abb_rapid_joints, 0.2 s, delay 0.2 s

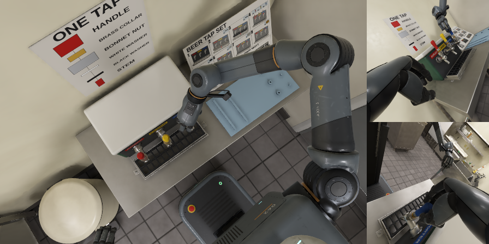R joints 99 61 -133 101 -15 40 65, 457 -112 1061, 2 0 -100, -36 93 0, 26, tips 17 25 124, 25 68 125, 6 67 124, -13 40 67. L joints -40 41 9 92 -48 58 68, 330 371 976, 37 -39 -84, -61 59 -54, 22, tips 17 -27 123, 25 -66 124, 6 -66 125, -14 -66 121. Torso joints 843. Base. Camera 316 44 2107, 15 -13 -98, -65 -76 0
T_ROB_R: MoveAbsJ [99.0,61.1,-132.8,100.6,-15.2,39.6,65.0], vmax, fine, tool0;
T_ROB_R: g_MoveTo 26.4;
T_ROB_R: Set_thumb [17.2,24.5,123.7];
T_ROB_R: Set_index [25.4,67.5,124.7];
T_ROB_R: Set_middle [5.6,67.3,124.3];
T_ROB_R: Set_ring [-13.1,40.4,66.7];
T_ROB_L: MoveAbsJ [-39.8,41.2,8.7,92.5,-48.1,57.9,68.2], vmax, fine, tool0;
T_ROB_L: g_MoveTo 22.0;
T_ROB_L: Set_thumb [16.5,-27.4,123.2];
T_ROB_L: Set_index [25.2,-65.9,124.5];
T_ROB_L: Set_middle [5.6,-65.8,124.9];
T_ROB_L: Set_ring [-14.3,-66.2,121.0];
Set_torso [843.2];
Set_base [0.0,0.0,0.0];

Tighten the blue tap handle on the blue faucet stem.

T_ROB_R: MoveAbsJ [96.1,50.0,-126.6,85.4,-27.2,65.6,46.9], vmax, fine, tool0;
T_ROB_R: g_MoveTo 18.1;
T_ROB_R: Set_thumb [17.0,29.9,122.7];
T_ROB_R: Set_index [25.0,63.1,123.8];
T_ROB_R: Set_middle [5.6,64.3,123.6];
T_ROB_R: Set_ring [-13.2,40.6,66.2];
T_ROB_L: MoveAbsJ [-40.1,41.2,8.8,92.9,-48.2,57.7,68.3], vmax, fine, tool0;
T_ROB_L: g_MoveTo 22.2;
T_ROB_L: Set_thumb [16.8,-26.8,122.9];
T_ROB_L: Set_index [24.8,-66.0,124.4];
T_ROB_L: Set_middle [5.6,-65.6,124.7];
T_ROB_L: Set_ring [-14.0,-65.9,121.0];
